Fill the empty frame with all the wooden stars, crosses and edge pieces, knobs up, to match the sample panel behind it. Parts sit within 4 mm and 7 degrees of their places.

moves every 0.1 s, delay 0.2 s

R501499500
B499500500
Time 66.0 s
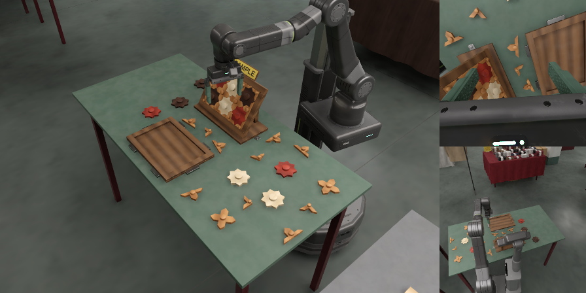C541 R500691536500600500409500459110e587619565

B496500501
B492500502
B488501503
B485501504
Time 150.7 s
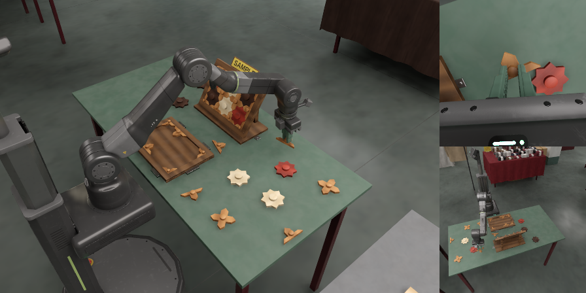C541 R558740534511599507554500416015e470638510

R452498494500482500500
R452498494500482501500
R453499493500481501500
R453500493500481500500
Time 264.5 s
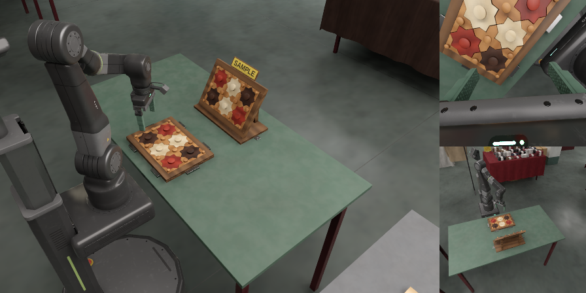C541 R427716535500600500482500402110e395602469

R500500500
hold
hold
hold
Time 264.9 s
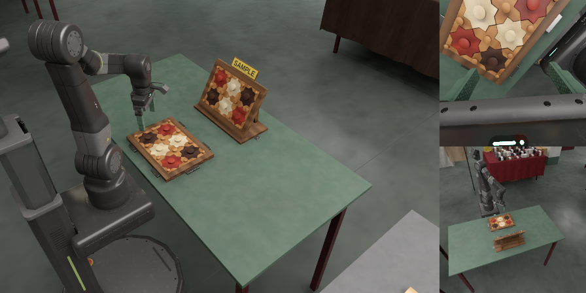C541 R427716535500600500482500402110e395602469

hold
hold
hold
hold
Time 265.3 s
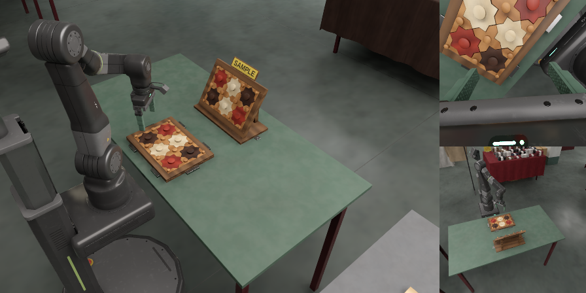C541 R427716535500600500482500402110e395602469

done
